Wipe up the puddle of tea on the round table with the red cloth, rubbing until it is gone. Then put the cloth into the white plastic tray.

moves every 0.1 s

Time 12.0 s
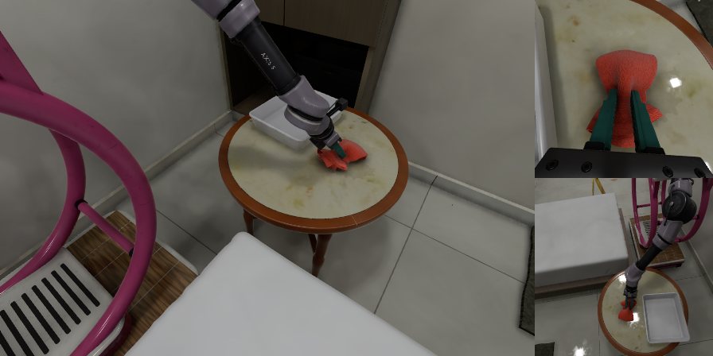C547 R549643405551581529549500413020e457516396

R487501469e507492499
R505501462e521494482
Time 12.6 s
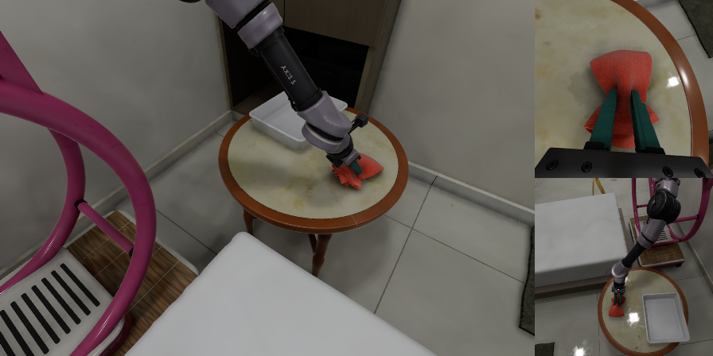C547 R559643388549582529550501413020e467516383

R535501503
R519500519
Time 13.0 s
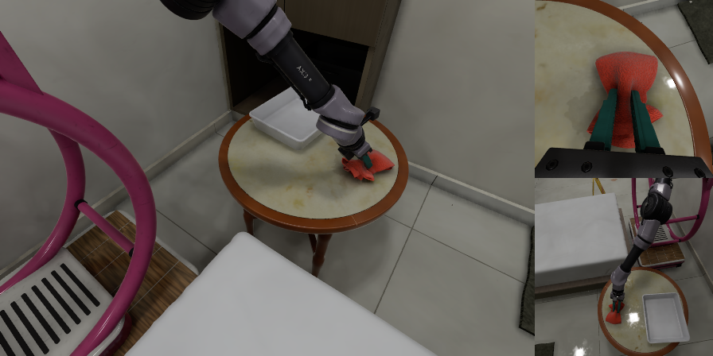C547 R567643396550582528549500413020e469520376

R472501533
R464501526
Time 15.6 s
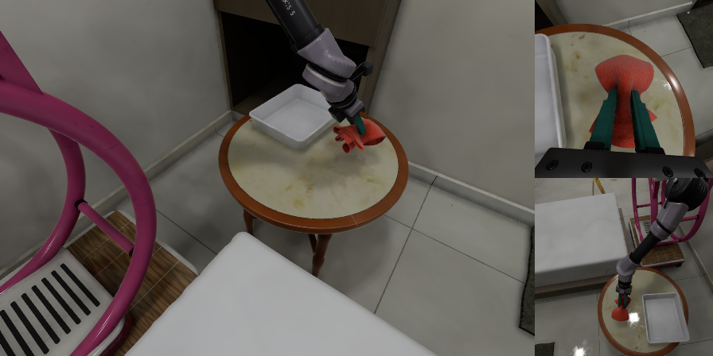C547 R559617402550582528549500413020e465492400

R501497499
hold
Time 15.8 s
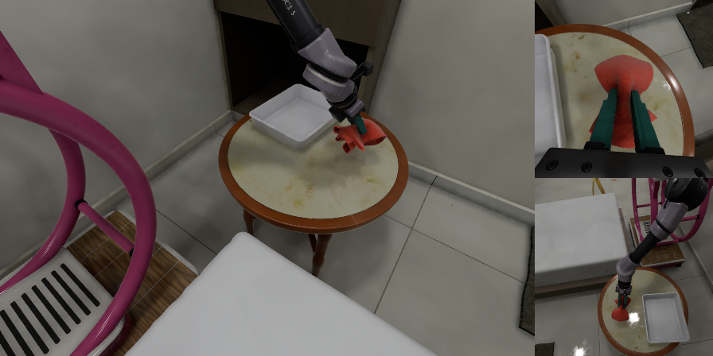C547 R559617402550582528549500413020e465492399

hold
hold
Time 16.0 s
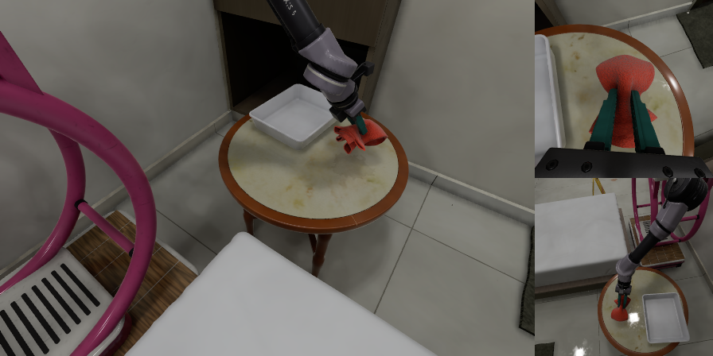C547 R559617402550582528549500413020e465492399

hold
hold
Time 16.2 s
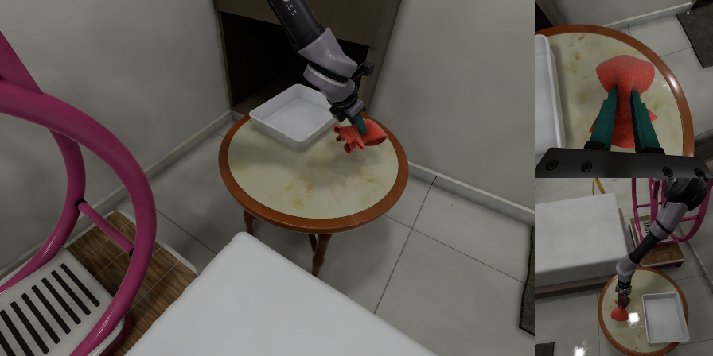C547 R559617402550582528549500413020e465492399

hold
hold
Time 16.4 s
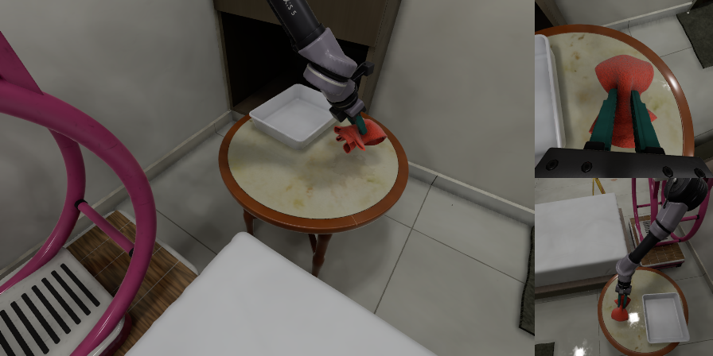C547 R559617402550582528549500413020e465492399

R492492508
R485486518500499500500
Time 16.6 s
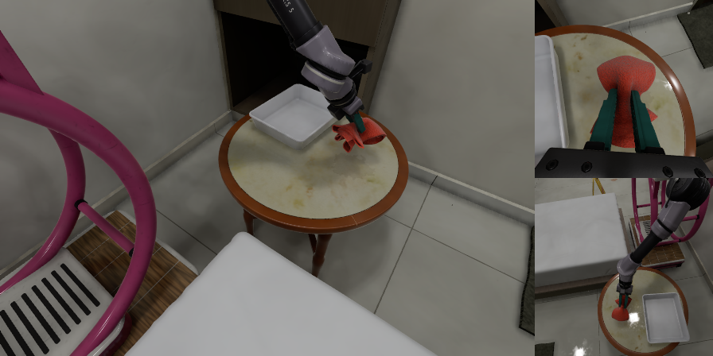C547 R557615404550582529550500413020e464491401

R477485530500498500500
R471490537500497500500
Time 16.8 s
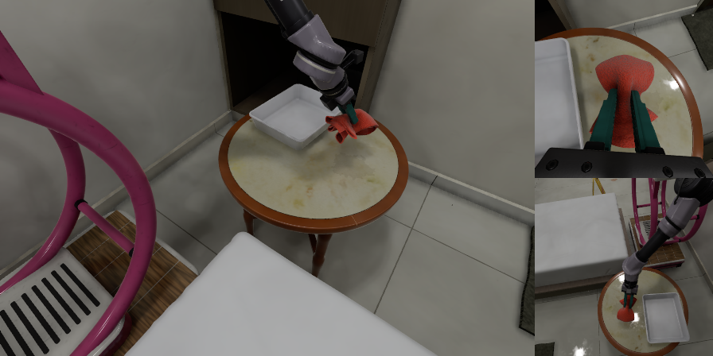C547 R552613411549582530551501414020e461487405

R466494543500497500500
R465497544500497500500
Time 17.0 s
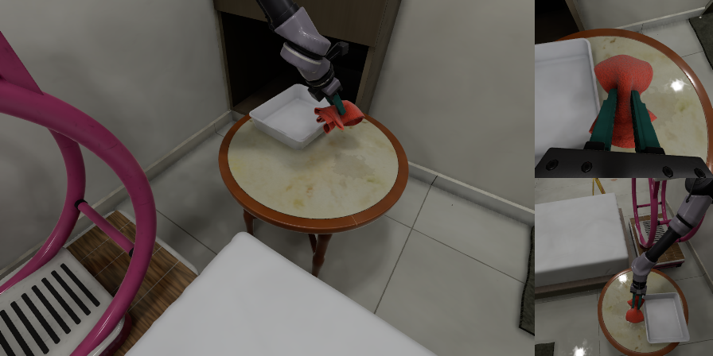C547 R545612420548582531553501415020e455485411

R465497544500496500500
R466498545500496500500
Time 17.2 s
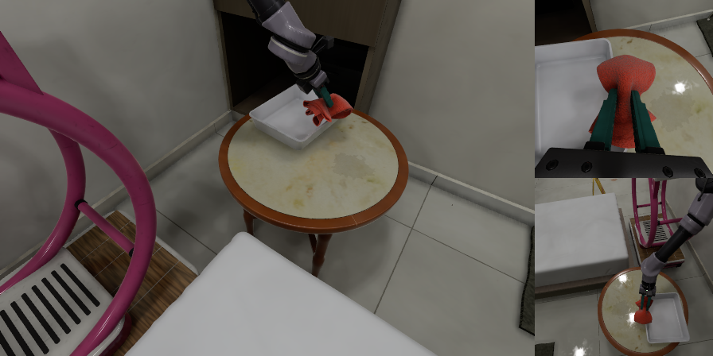C547 R538612430547582532556501417020e448485417

R466500545500496500500
R466504543500496500500
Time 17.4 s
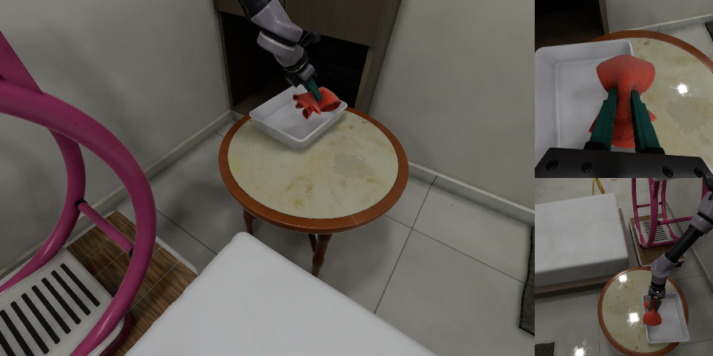C547 R531613440546582533558501418020e442484421

R470515537500496499500
R476528529500497499500
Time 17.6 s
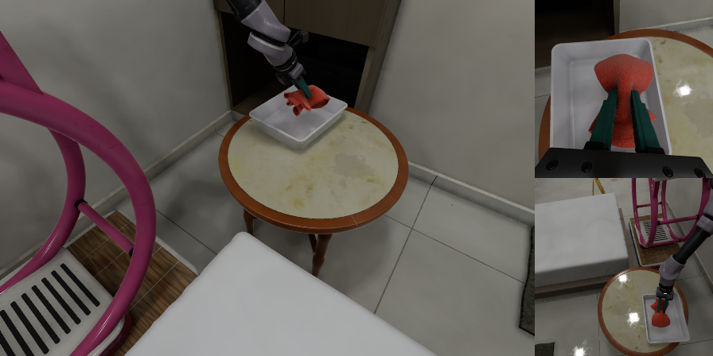C547 R525617448546582534560500420020e437487424

R485538519500497500500
R492542510
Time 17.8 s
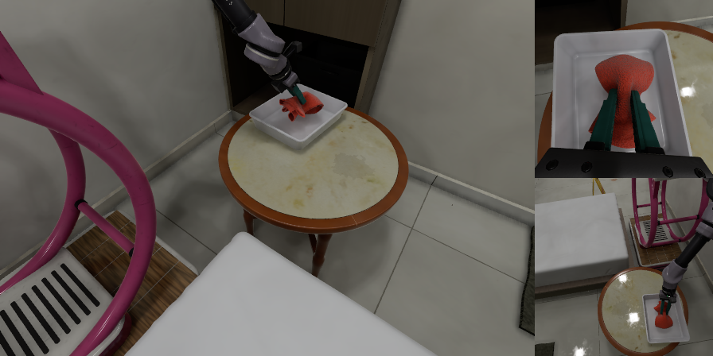C547 R522626451545582535561500421020e434495423

R495537504
R497529502
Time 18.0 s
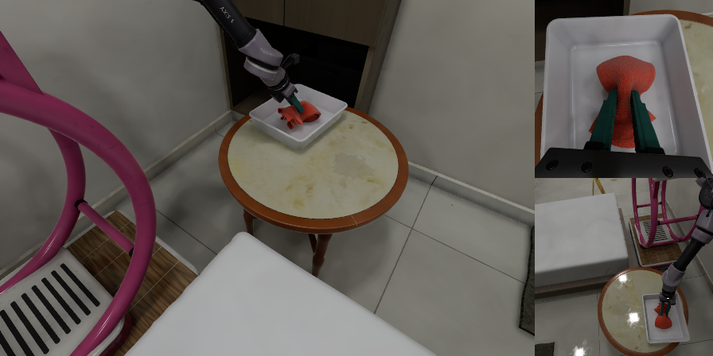C547 R521634452545582535561500421020e435503420

R499521502
R499517500
